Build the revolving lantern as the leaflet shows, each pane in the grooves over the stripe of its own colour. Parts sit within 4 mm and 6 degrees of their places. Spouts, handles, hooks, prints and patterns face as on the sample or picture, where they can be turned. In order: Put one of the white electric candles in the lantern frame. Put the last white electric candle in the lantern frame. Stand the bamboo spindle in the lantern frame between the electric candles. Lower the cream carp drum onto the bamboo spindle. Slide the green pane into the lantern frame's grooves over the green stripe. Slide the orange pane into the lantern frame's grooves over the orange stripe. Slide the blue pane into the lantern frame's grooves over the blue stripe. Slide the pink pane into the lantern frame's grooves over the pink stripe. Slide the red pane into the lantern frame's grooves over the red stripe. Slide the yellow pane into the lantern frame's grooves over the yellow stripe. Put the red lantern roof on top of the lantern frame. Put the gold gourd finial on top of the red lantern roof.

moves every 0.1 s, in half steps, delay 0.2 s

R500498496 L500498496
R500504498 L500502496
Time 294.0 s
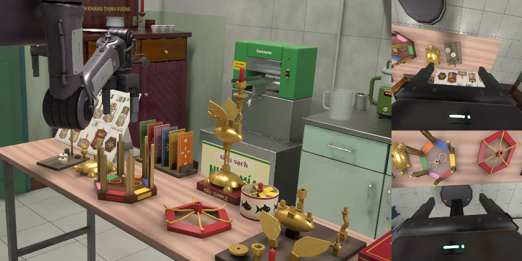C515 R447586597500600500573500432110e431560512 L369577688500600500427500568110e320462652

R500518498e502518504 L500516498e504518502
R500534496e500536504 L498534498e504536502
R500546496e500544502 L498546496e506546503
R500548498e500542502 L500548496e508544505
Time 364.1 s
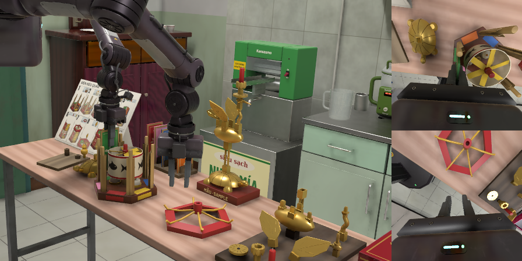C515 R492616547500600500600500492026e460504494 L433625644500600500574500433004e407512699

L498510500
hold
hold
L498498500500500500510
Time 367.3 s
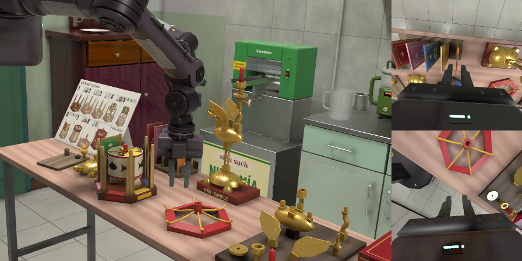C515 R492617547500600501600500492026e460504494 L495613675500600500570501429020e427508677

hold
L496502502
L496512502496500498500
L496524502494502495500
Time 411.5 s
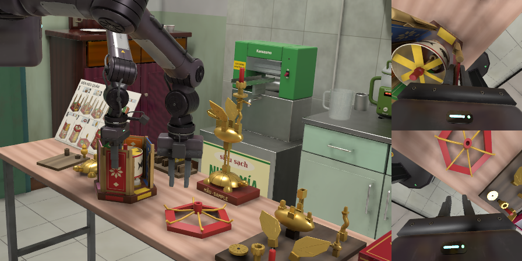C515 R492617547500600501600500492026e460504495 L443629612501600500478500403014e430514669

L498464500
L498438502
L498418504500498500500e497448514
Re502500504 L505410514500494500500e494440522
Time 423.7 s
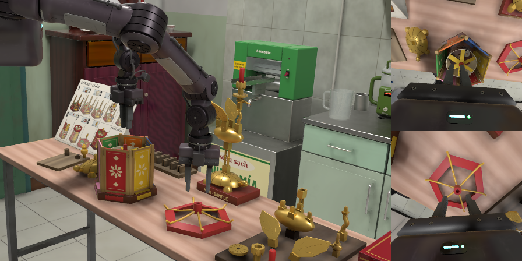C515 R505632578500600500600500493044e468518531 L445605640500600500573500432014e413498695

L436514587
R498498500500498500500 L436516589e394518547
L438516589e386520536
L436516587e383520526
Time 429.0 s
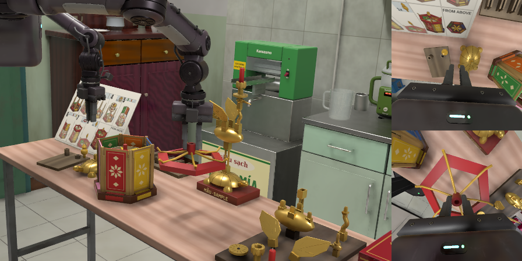C515 R498602586501600501600499496024e469502523 L408614692500600500573500432014e349505713

R424492566500494502500
R422498566500494500500
R422500566500492500500
R424500564500492500500e496508564
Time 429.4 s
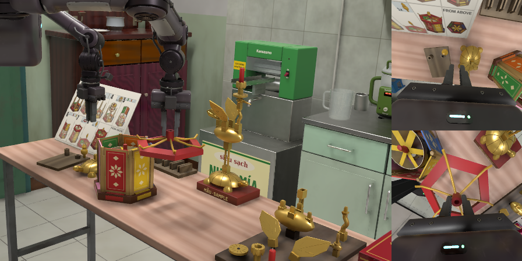C515 R481598600500600500600500501024e470500532 L408615693500600500573500432014e349505714

R422500564502494500500e492498566
R424498566502494500500e485486575 Le508498501
R426498564500494500500e481488579
R429500560500494500500
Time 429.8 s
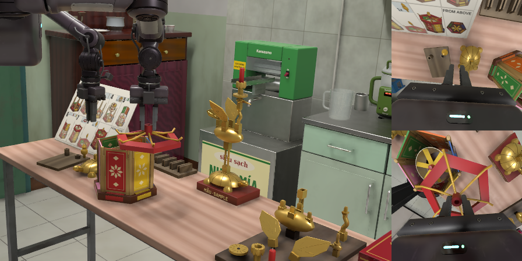C515 R465599615500600500600500507024e469501545 L408614693500600500573500432014e349505714

R435498555502494500500
R450498542502494500500
R468500525
R483498511
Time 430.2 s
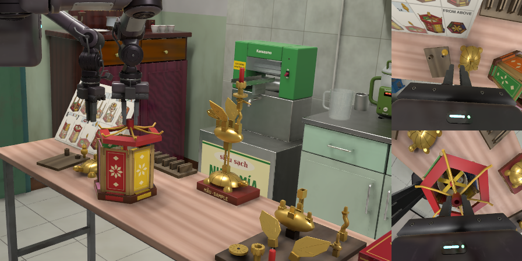C515 R449599629500600500599500512024e463501562 L408614693500600500573500432014e349505714

hold
hold
hold
R498508498 L498498498
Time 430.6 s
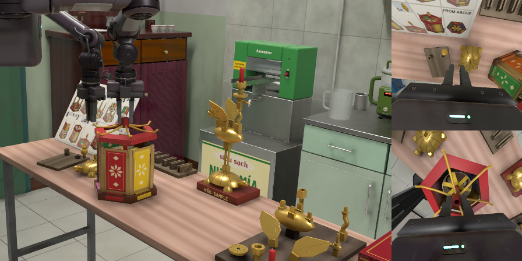C515 R447599631500600501599500512024e463502564 L408614693500600500573500432014e349505714

R498518498498500500500
R498520498
R498514498
R498512496
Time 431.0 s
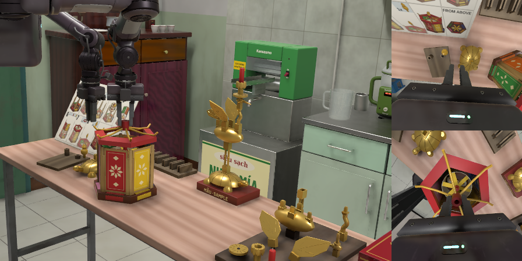C515 R447602631500600500599500512024e462503565 L408614693500600500573500432014e349505714

R498512496
R498512498
R498510498
R500506498
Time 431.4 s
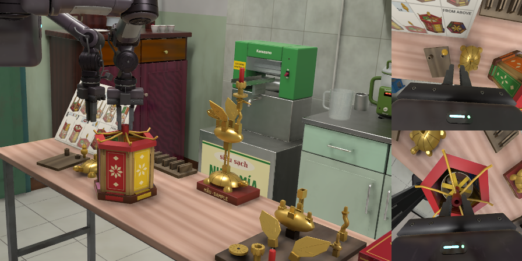C515 R447605631500600500599500512024e462505565 L408614693500600500573500432014e349505714

hold
R498500496
hold
R498500496500500500518
hold
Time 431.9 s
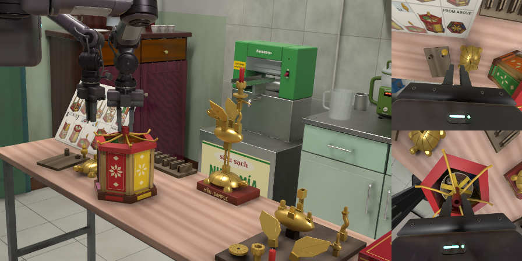C515 R447606631500600500599500512024e462506565 L408614693500600500573500432014e349505714

hold
hold
hold
hold
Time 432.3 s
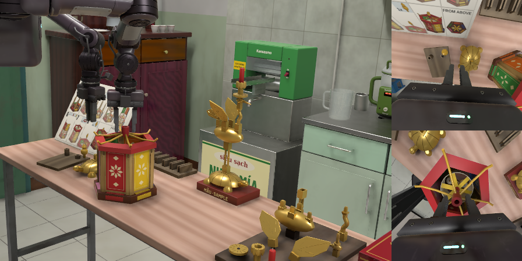C515 R447606631500600500599500512042e462506565 L408614693500600500573500432014e349505714

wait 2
R498484498 L494510503500506500530
R498464496 L487522509500512500500
R503442488e509458487 L481540516500520500500
R508430475e508436479 L472556524500528500500
R521446448e516440451 L470562527500532500500
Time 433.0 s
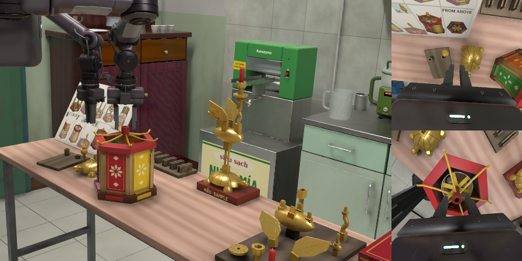C515 R447602631500600500599500512042e462504565 L407617694500600500570500428018e349505714

R529472420e522466428 L470560525500532500500
R536496407e523490418 L478544518500524500500
R538512405e519496415 L487528511500516498500
R536518405 L492514505
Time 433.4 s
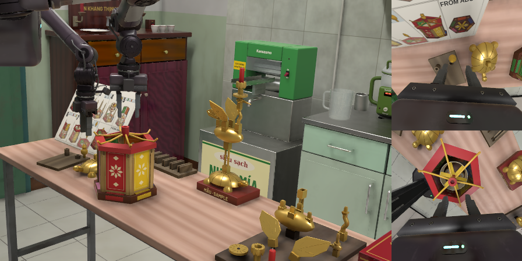C515 R452591618500600500599500512042e467493549 L400632700499600500550500413044e351507714

R536518407 L496502502500502500500
R534518409
R534518407 L500498498
R536520405
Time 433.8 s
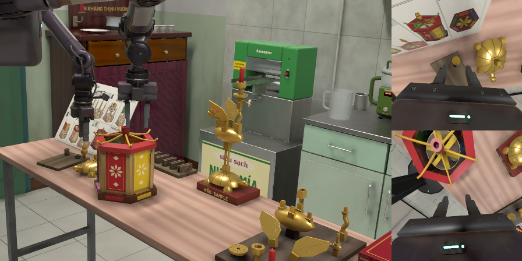C515 R461595598500600500599500512042e469493530 L399634702500600499545500411044e352508714

R538518407
R536518413
R531516420
R521512440
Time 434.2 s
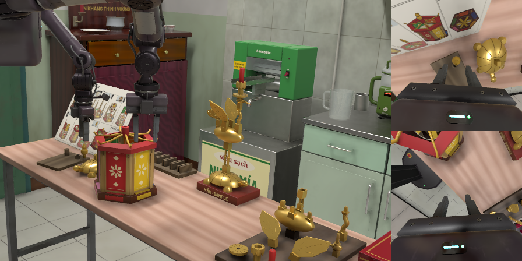C515 R470600578500600500599500512042e466494511 L399635702500600499545500411044e352508714

R514506459502500498500
R508502479
R501500492500500500500
hold
